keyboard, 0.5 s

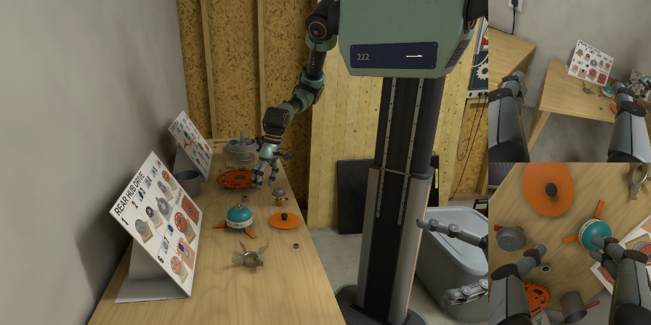R 49 464 991, -22 96 -17, -59 -27 -76, 66, tips 0 -44 146, 12 39 147, -12 39 146. L 341 386 468, -99 7 15, 11 -38 92, 126, tips 0 75 145, 12 -74 147, -12 -74 147. Base. Camera 598, -2 36 93, 100 5 0

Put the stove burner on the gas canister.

R> d26 f1 w37 i13 q46 l1 x1 thumb 0 -2 0 index 0 3 0 middle 0 4 0
